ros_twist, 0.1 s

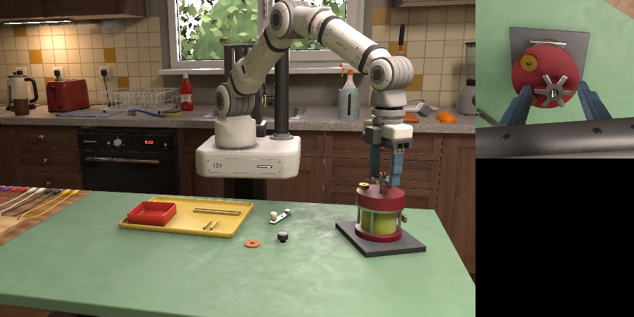R 581 424 154, 0 0 -100, 88 47 0, 60. Base. Camera 1568 271 438, -96 -17 -24, -17 99 -2

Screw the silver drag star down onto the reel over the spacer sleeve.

twist: {linear: {x: 0.001, y: 0.000, z: 0.000}, angular: {x: 0.02, y: 0.08, z: 2.18}}
gripper: {position: 0.060}
cmd_vel: {linear: {x: 0.000, y: 0.000}, angular: {z: 0.00}}
